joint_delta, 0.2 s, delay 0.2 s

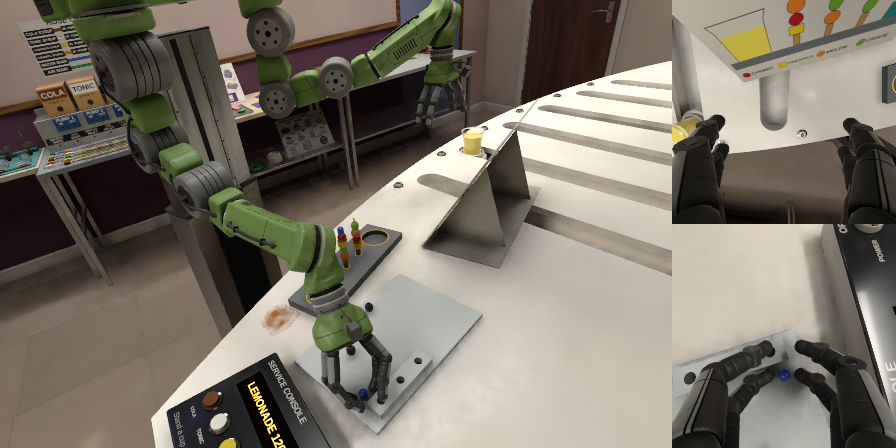R joints 7 -9 61 38 148 70 -85, 636 -313 34, 48 -25 -84, -46 -89 0, 24, tips 18 -20 147, 18 20 147, -18 20 147, -18 -20 147. L joints 34 -6 94 30 74 -163 114, 447 442 242, 0 0 -100, -28 -96 0, 126, tips 18 74 147, 18 -74 147, -18 -74 147, -18 74 147. Torso joints 831. Base. Camera 881 -604 595, -55 65 -52, 80 58 -14

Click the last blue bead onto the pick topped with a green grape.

R499497502502499501500488t500506500i500495500m500495500r500505500 B500500500
